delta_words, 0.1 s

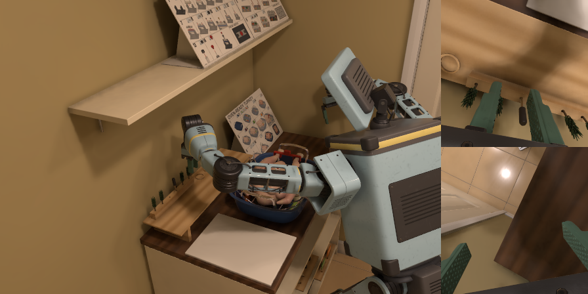R 534 871 1764, 19 96 -22, -98 16 -15, 110. L -173 867 1373, -8 100 4, -39 1 -92, 32. Base. Camera 1097, -3 49 87, 100 7 0

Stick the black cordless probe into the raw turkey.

R right 0 L left 47 up 2 near 2 cw 3 B500500500
